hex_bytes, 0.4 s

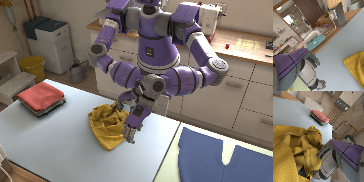R -59 821 896, -2 100 1, -89 -2 45, 44, tips 15 18 124, 21 77 126, 4 77 125, -12 77 121. L -12 707 637, 0 100 0, 65 0 76, 50, tips 15 -14 124, 21 -80 125, 4 -79 126, -12 -80 121. Base. Camera 850, 0 61 79, 100 0 0

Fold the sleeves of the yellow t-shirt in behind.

8008028A08008008008A38008008008008008008008008008008008008008008008008008007A0800800800800800800800800800800800800800800800
